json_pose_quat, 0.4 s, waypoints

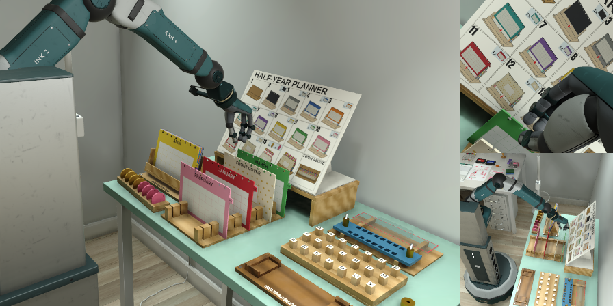R 55 -678 197, 0 -7 -100, -3 -100 7, 8, tips 15 35 124, 21 58 125, 4 59 126. Base. Camera -861 175 603, 70 -63 -34, -65 -76 5
{"arm": {"position": [0.055, -0.678, 0.197], "rotation": [0.034, 0.999, -0.014, 0.000], "gripper": 0.008, "thumb": [0.015, 0.035, 0.124], "index": [0.021, 0.058, 0.125], "middle": [0.004, 0.059, 0.126]}, "base": [0.000, 0.000, 0.000]}

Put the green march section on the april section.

{"arm": {"position": [0.056, -0.678, 0.196], "rotation": [0.034, 0.999, -0.013, 0.000], "gripper": 0.009, "thumb": [0.015, 0.034, 0.124]}, "base": [-0.066, 0.000, 0.000]}
